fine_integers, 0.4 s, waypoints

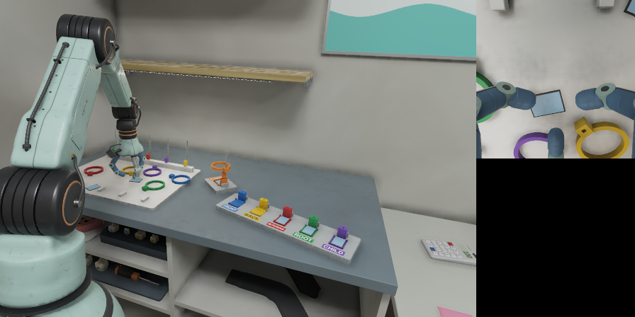R 464 198 27, -1 -1 -100, 54 84 -1, 45, tips 0 -30 133, 26 15 133, -27 16 133. Base. Camera -365 -470 487, 89 28 -35, 31 -95 4
46373,19841,2691,-8766,-30135,171,4508,0,-3031,13294,2626,1519,13253,-2668,1574,13306,0,0,0

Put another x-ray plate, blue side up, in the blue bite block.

46406,19910,696,-8762,-30146,139,4544,0,-3068,13294,2697,1560,13232,-2639,1566,13294,-2,1,0
